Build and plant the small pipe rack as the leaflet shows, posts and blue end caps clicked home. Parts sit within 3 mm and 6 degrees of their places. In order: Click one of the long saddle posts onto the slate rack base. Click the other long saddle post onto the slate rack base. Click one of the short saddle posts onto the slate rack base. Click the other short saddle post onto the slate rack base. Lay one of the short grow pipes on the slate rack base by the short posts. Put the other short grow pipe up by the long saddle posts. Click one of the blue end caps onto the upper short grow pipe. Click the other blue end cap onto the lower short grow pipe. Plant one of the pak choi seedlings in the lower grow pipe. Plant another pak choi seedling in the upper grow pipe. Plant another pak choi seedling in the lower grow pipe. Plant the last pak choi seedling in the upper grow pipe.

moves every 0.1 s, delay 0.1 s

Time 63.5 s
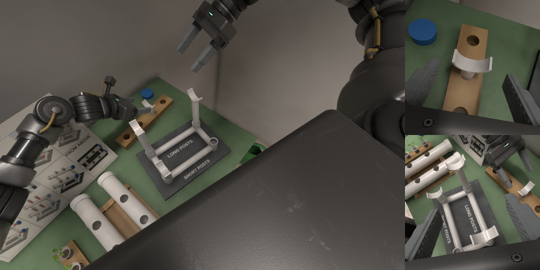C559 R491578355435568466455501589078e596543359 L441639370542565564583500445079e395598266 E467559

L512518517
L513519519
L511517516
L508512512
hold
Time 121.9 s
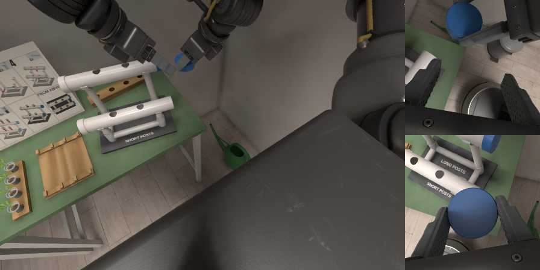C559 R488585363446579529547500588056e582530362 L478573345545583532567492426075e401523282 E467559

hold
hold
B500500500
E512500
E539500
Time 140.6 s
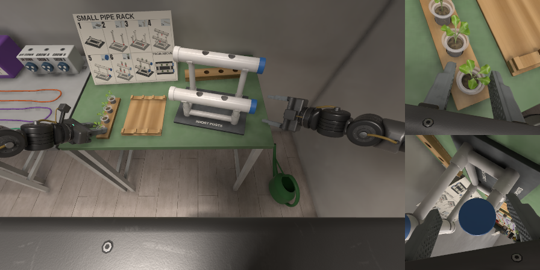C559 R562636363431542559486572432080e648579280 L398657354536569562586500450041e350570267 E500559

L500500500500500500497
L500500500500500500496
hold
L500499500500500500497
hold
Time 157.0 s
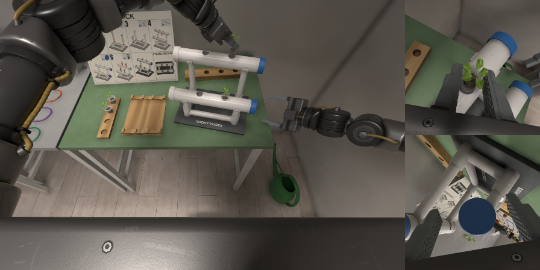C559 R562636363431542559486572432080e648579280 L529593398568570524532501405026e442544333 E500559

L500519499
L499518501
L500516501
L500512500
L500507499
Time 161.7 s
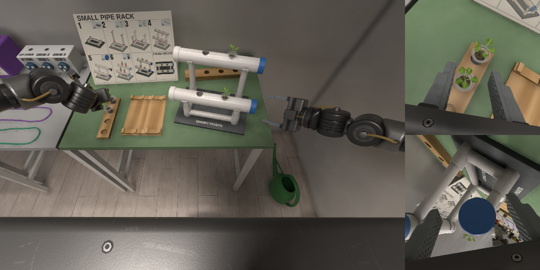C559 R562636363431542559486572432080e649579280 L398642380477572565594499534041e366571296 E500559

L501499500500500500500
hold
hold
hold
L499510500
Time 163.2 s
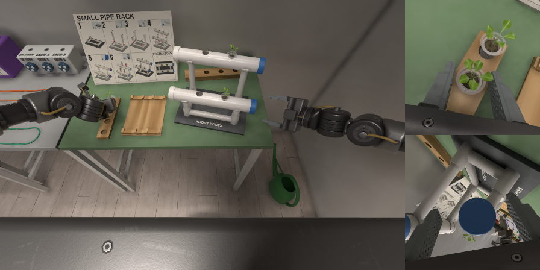C559 R562636363431542559486572432080e648579280 L397657382476572565594500535041e368578297 E500559

hold
L500500499500500500497
hold
L500500500500500500497
L500500500
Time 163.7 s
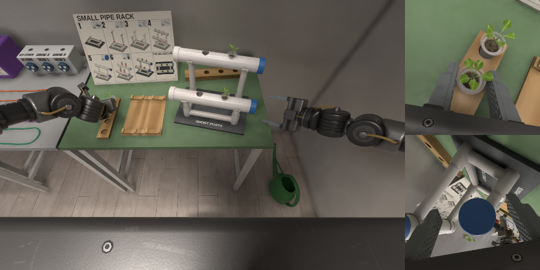C559 R562636363431542559486572432080e648579280 L397657382476572565594500535034e368577297 E500559

hold
L500500500500500500497
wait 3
L500490500500500500497
L501479500500500500496
L503469500500501500508
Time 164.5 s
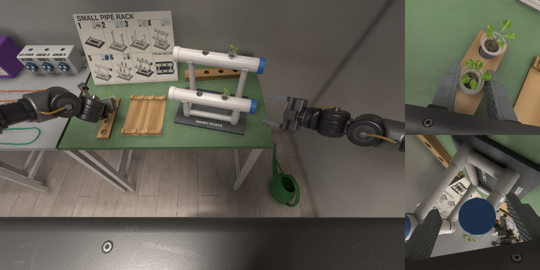C559 R562636363431542559486572432080e648579280 L397656382476572565594500535030e368577297 E500559

L508467500500503500500
L518466500500508500508
L528469500500513500500
L537472500500517500500
L542475499500519500500
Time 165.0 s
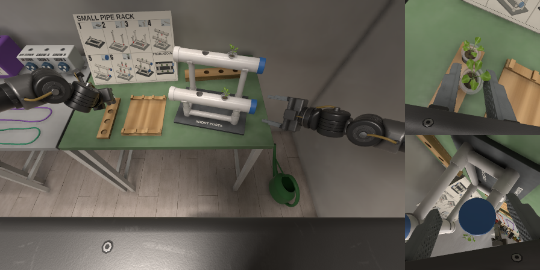C559 R562636363431542559486572432080e648579280 L403640382483572567597500525028e366570297 E500559

L545477499500520500500
L544480498500520500500
L545481498500521500500e505490508
L545482498500521500500
L545483498500521500500
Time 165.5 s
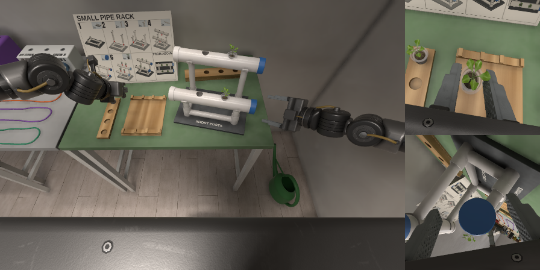C559 R562636363431542559486572432080e648579280 L424629381505572569600501492028e367565300 E500559

L545484497500521499500
L545484497500520499500
L544485497500520500500
L544486497500521500500
L544486497500520500500
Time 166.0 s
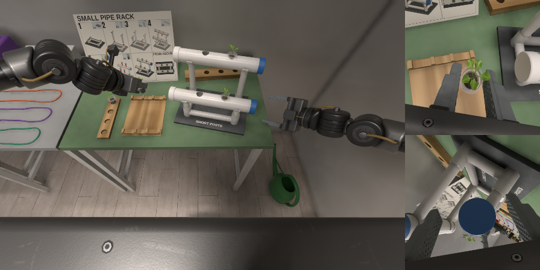C559 R562636363431542559486572432080e648579280 L447621380529572563591501458028e372563306 E500559

L545487496500520500500e516493516
L544487496500520500500e519491517
L543488496500521500500e521492517
L544489495500521500500e522493517
L543491495500520500500
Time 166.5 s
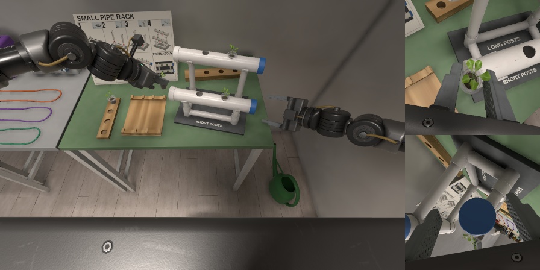C559 R562636363431542559486572432080e648579280 L469615379549572549570501429028e381559314 E500559

L543492495500520500500
L543494496500520499500
L542498495500520499500
L538504495500519500500
L533509496500516500500
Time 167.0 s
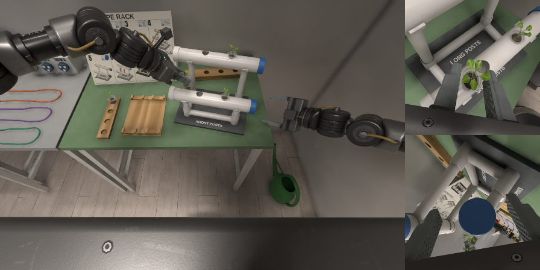C559 R562636363431542559486572432080e648579280 L490612377563572529542501409028e394557323 E500559

L523515497500511500500
L513518498500506500500
L504512499
L500505500
L499500500500500500500
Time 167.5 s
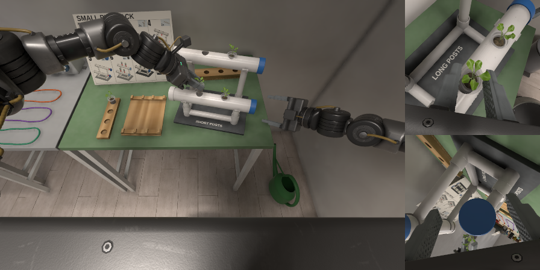C559 R562636363431542559486572432080e648579280 L501618375567572518525501403028e404560327 E500559

hold
hold
L501507500
L500513500
L500518500
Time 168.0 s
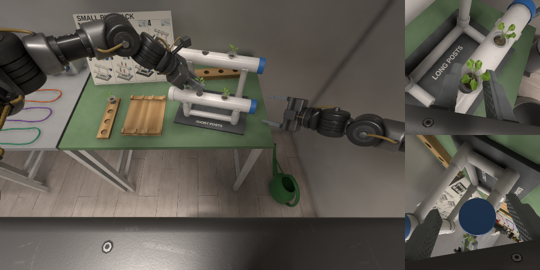C559 R562636363431542559486572432080e648579280 L501619376567572518525501403028e404560327 E500559

L499517501
L500515500
L500511500
L500505500
L500502500
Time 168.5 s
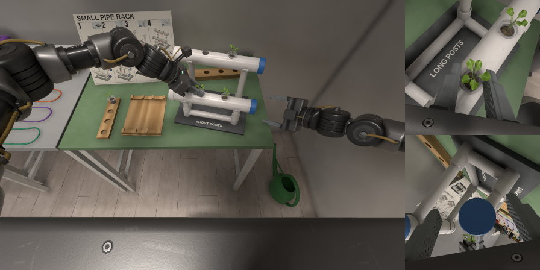C559 R562636363431542559486572432080e648579280 L501627376567572518525500403028e405565326 E500559

hold
hold
hold
L500500500500500500513
hold
hold
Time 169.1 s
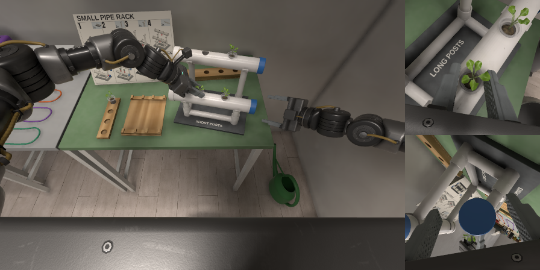C559 R562636363431542559486572432080e648579280 L501627376567572518525501403038e406565326 E500559

hold
hold
hold
L498489499
L496478499
L495470499
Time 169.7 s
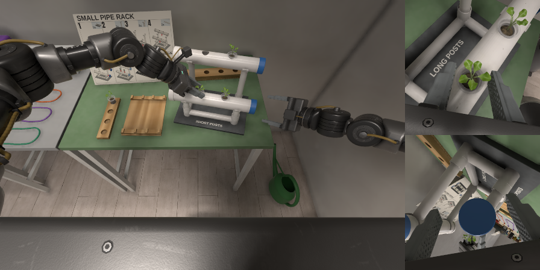C559 R562636363431542559486572432080e648579280 L501625376567572518525501403041e405565326 E500559

L493473499
L486481501500497500500
L476492504500492500500
L463502507500487499500
L453508510500483499500
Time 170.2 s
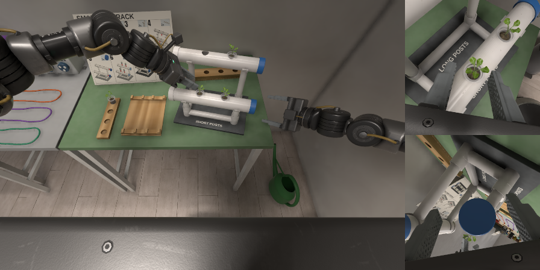C559 R562636363431542559486572432080e648579280 L493616376566572523532501405041e399559325 E500559

L446512511500481499500
L445513511501481500500e464506477
L444514512501480500500
L445515512500480500500
L444515512500480499500
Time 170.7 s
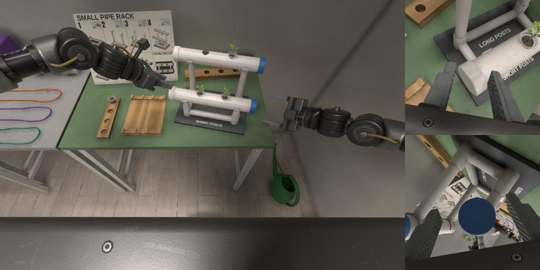C559 R562636363431542559486572432080e648579280 L467621382556571543560501420041e382562314 E500559

L442516512500480499500
L441516512501479500500
L441517511501479500500
L442517511501479500500
L441517511500479499500
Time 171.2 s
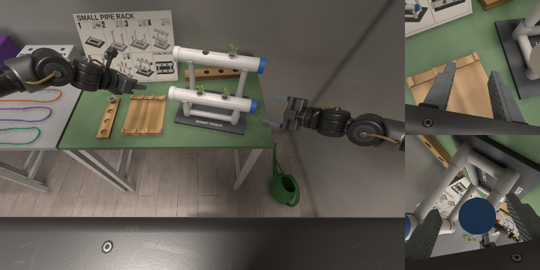C559 R562636363431542559486572432080e649579280 L438630387538570560584501446041e370567303 E500559

L440518511500479500500e488505484
L440518511500479500500e490504486
L441518511501479500500e492505488
L446517509501480500500e494506490
L456513507501484500500
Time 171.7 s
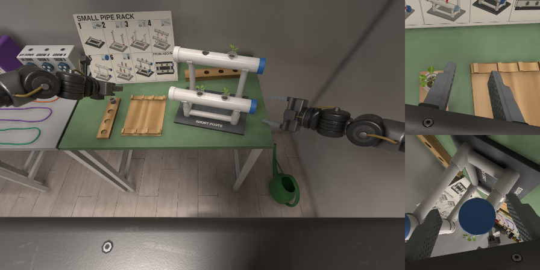C559 R562636363431542559486572432080e648579280 L409639392515570570598500479041e364570295 E500559

L469509505500489500500
L485505502500494500500
L494501501
hold
hold
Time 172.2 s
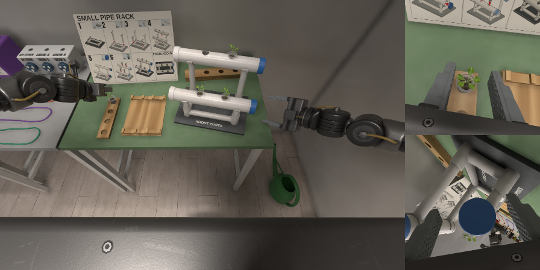C559 R562636363431542559486572432080e648579280 L397642394505570572600500493041e363572293 E500559

hold
L501510500
L501520501
L501530503
L500531505
L500527504
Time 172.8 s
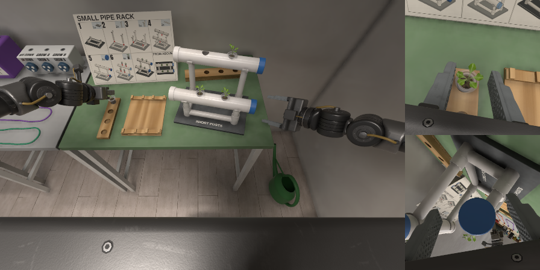C559 R562636363431542559486572432080e648579280 L398648395505570572600500493041e365575294 E500559

L500519503
L500509502
hold
hold
L500499500500500500497
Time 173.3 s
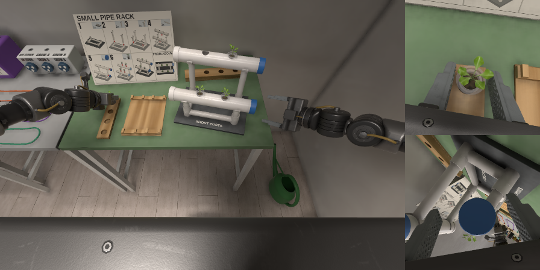C559 R562636363431542559486572432080e648579280 L398657396505570572600500493041e368580296 E500559

L500500500500500500496
hold
L500500499500500500497
hold
L500499500500500500497
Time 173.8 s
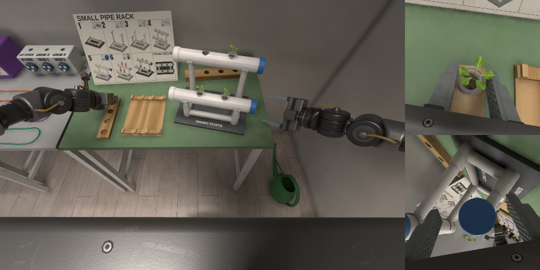C559 R562636363431542559486572432080e648579280 L398657396505570572600500493034e368580295 E500559

hold
hold
L500500500500500500497
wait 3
L500490499500500500497
L501479500500501500496
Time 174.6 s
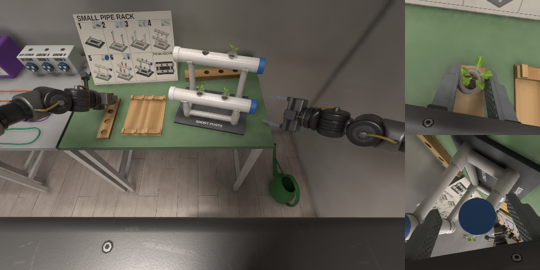C559 R562636363431542559486572432080e648579280 L398657396505570572600500493030e368580296 E500559

L505470501501502500508
L512470501500504500500
L525471501500508500508
L539472502500512500500
L552475503500516500500e509489515
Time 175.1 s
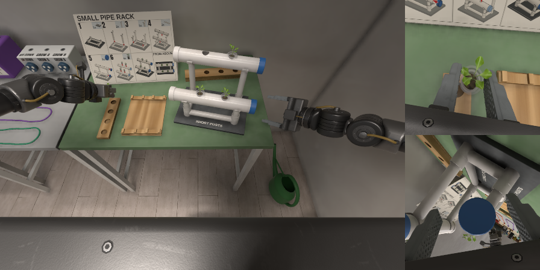C559 R562636363431542559486572432080e648579280 L402644397509569571599500487029e366574296 E500559

L558476503500518500500e513489519
L560477502500520500500e515489520
L561476501500520500500e517489521
L559474500500520500500e518487521
L558471498500520500500
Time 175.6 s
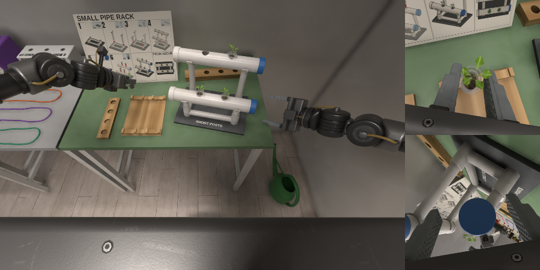C559 R562636363431542559486572432080e648579280 L430632398530569566591500458028e372569304 E500559

L556468496501520500500
L555465494501520500500
L553463493500520500500
L551462492500519500500
L550462491500519500500
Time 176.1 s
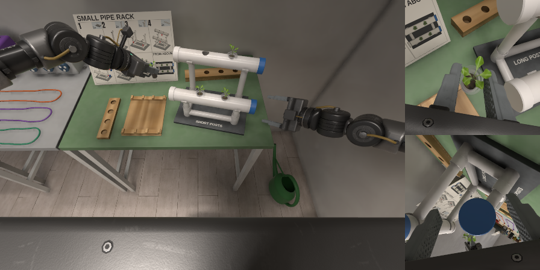C559 R562636363431542559486572432080e648579280 L458616396550569552571501430028e382561314 E500559

L550461492500519500500
L551462495500520500500
L552464499500521500500
L552468506500521500500
L552472513500520500500
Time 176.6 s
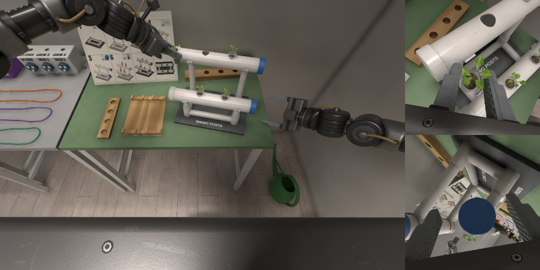C559 R562636363431542559486572432080e648579280 L483598394565569533544501410028e397549324 E500559

L549481518500518500500
L542491519501515501500
L528503515501510500500
L515510509501505500500
L503511503
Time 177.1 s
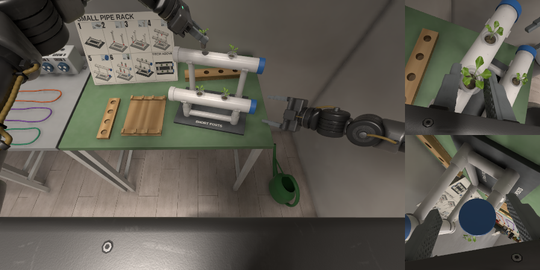C559 R562636363431542559486572432080e648579280 L505590401571569513516502401028e429540332 E500559

hold
L498501500
hold
hold
L501507501
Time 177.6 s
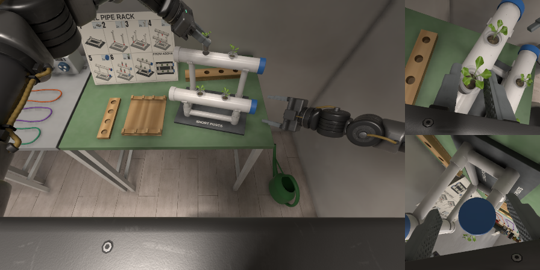C559 R562636363431542559486572432080e649579280 L506593402571569512515502401028e433541333 E500559

L501514502499500500500
L500519502
L500518502
L500516501
L500512500
